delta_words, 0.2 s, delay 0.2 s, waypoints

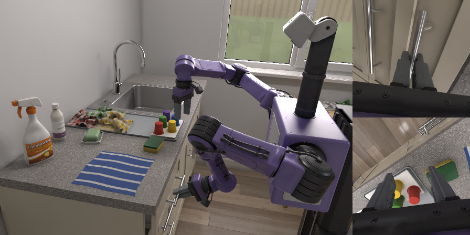R 45 483 1122, 0 100 0, -58 0 -81, 60. L 36 761 932, -85 50 18, -48 -87 10, 12. Base. Camera 1555, 2 41 91, 100 -4 0

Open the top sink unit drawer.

R right 1 up 1 near 1 tipnear 1 L right 49 up 2 near 11 tipaway 0 close 12 B500500500
